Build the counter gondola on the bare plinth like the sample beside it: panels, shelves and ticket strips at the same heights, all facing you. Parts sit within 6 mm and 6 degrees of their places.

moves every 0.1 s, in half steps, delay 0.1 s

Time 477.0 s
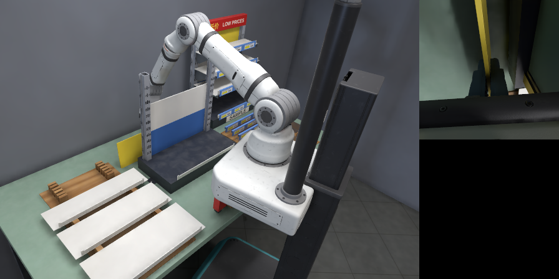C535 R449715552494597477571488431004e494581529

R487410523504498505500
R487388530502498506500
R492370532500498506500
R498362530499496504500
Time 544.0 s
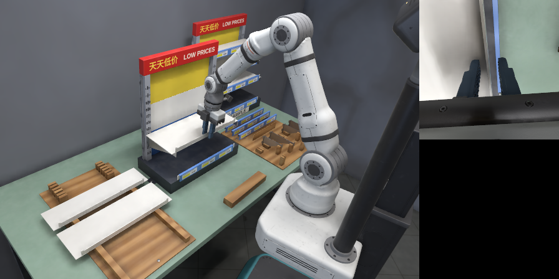C535 R513689527494600498572503431024e564565481

R522456526498500501508
R540454550
R558458571497502503500
R573466591497502503500
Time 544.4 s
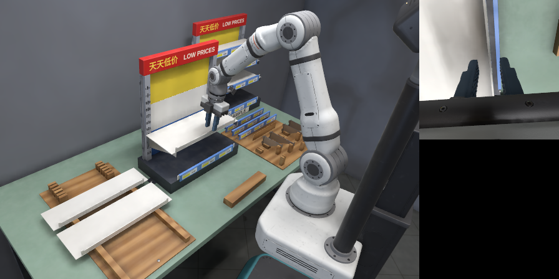C535 R519681534494600497572502431032e571563481

R583476603495500504500
R586492610493500504500
R586506610493500504500
R583526609493500504500
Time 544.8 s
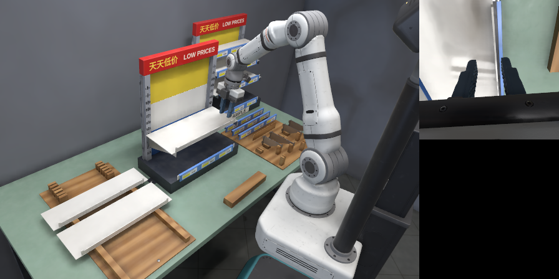C535 R535677555490599493571502430032e577566492

R578542606493500504500
R573560604493500504500
R569572599493500504500
R566582594495500504500
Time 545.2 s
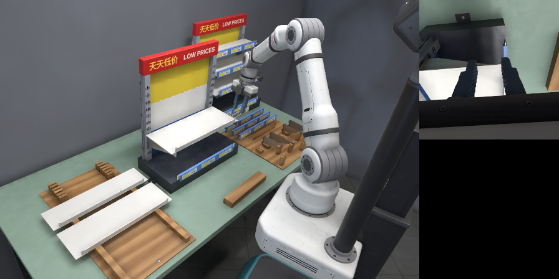C535 R551686576486598487571501430032e582579511

R565588592495500504500
R566590589497500503500
R568588587497500503500
R563582580
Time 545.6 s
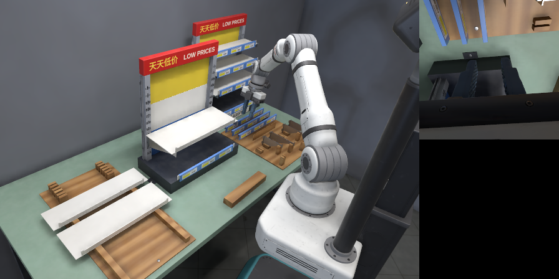C535 R565704594484597483572500430032e588598529

R557574569
R543556551
R528536533
R512518517
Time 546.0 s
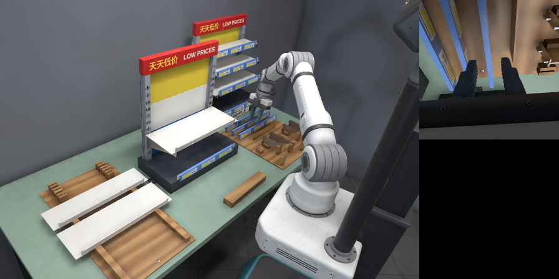C535 R576718607483597482572500430032e593613537

hold
R500500500500500500500
hold
hold
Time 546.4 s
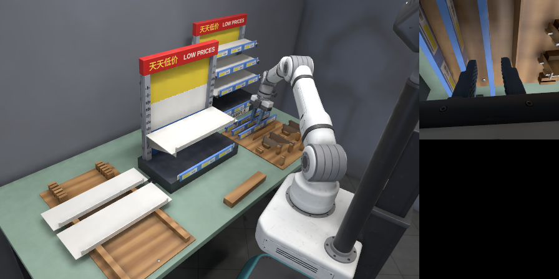C535 R577719608483597482572500430032e593615538

R504506505501500497500
R510512509503500497500
R517524518505500496500
R521532525506500494500
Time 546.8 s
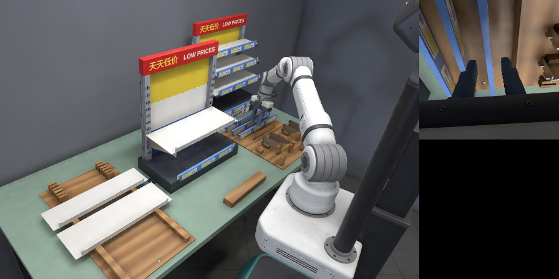C535 R578721610485598484572500430032e593617539

R523538524508500493500
R520534523508500493500
R516524516506500494500
R510514511503500497468
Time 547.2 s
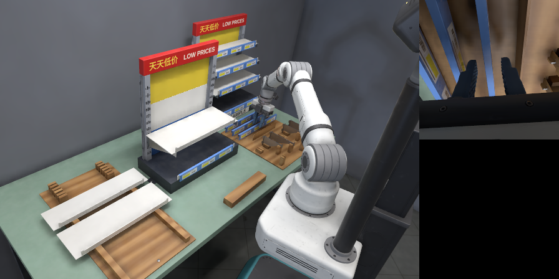C535 R583728614489599489572500430032e594622540

R504508507
hold
R500500500502500499500
hold
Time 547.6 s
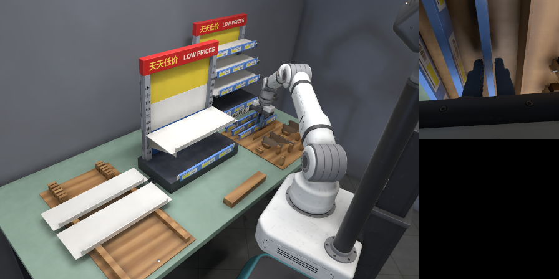C535 R583729615490599490572500430010e594623541

hold
hold
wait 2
R500492500
R500484500
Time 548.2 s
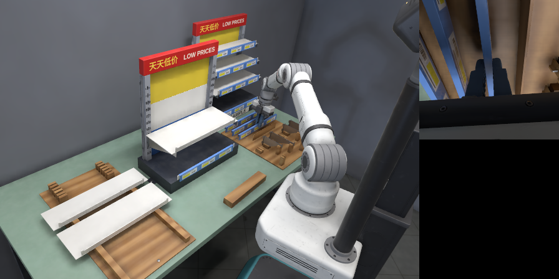C535 R583729615490599490572500430009e594623541

R501470497
R501460491
R502446474
R501440453
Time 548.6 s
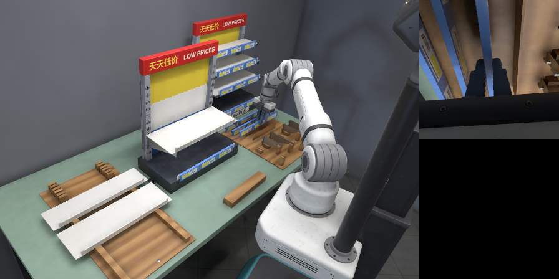C535 R583722613490599490572500430009e594615538

R501434423
R498432401
R494428384
R486428378498500501500
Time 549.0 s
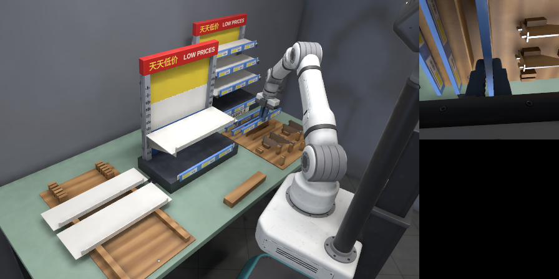C535 R583708595490599491572501430009e594593526

R477428377
R467426378
R452426383
R437430390
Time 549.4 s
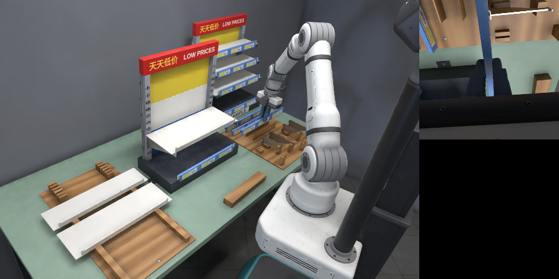C535 R576693571490599491571501430009e592573507

R422436400
R409442406
R397450415501500502500
R388458420
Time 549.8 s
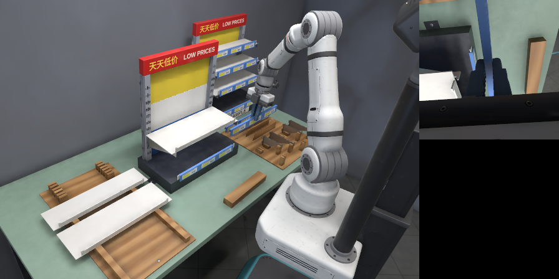C535 R559681552490599491571501430009e586563489

R380468427
R375478430
R372488434
R373496436
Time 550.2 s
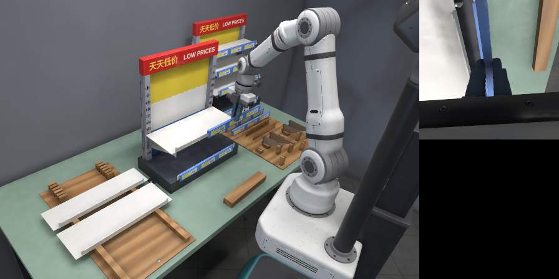C535 R535677537490599491571501430009e579560480

R385504442
R405510452
R435510469
R460508482
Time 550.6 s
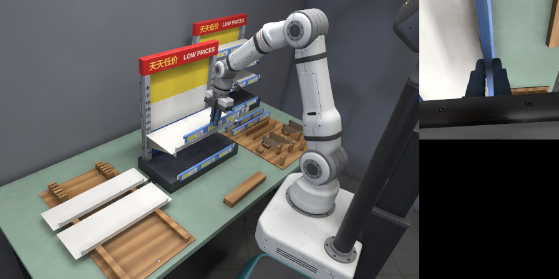C535 R516678528490599491571501430009e570562478

R480504492
R493500498
hold
hold
hold
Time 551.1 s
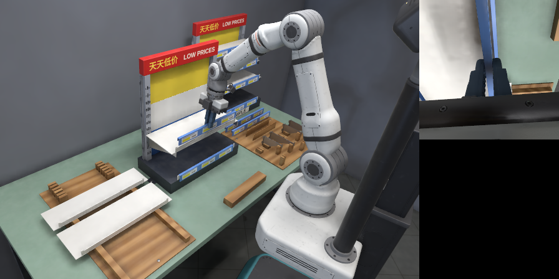C535 R513679527489599491571501430009e569562478

R500504500
R500508500
R500514500
R500518500
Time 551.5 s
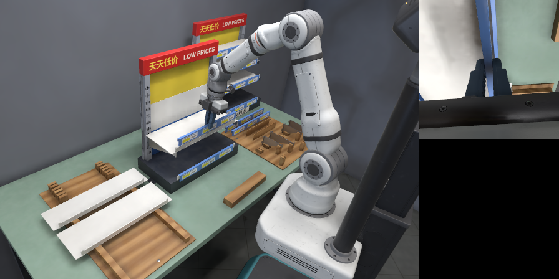C535 R513680527489599491571501430009e569563479

R499520503
R497520503
R496520506
R495520504
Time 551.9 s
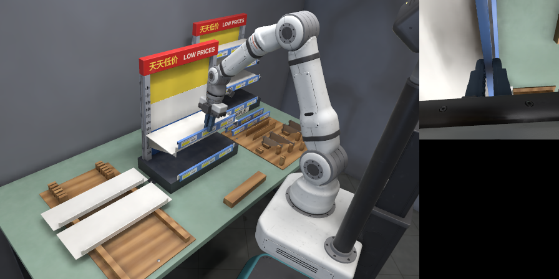C535 R513684527489599491572501430009e566564481

R497522503
R500522500
R500518500
R502512499
